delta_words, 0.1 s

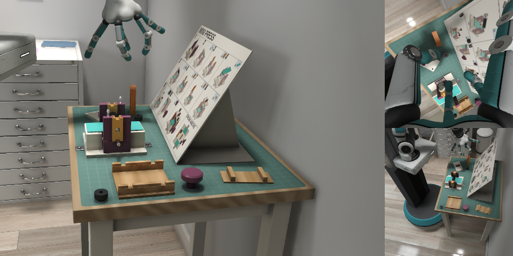R -151 209 1128, 25 95 18, 46 4 -88, 66, tips 0 -41 146, 112 -36 130, 24 33 146, -24 33 147, -113 -37 129. Base. Camera 411, 3 35 94, 100 -7 0

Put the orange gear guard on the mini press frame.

R right 4 down 16 away 30 tipnear 4 ccw 2 tipleft 9 open 1i502499498m500500500r500500500l500500500
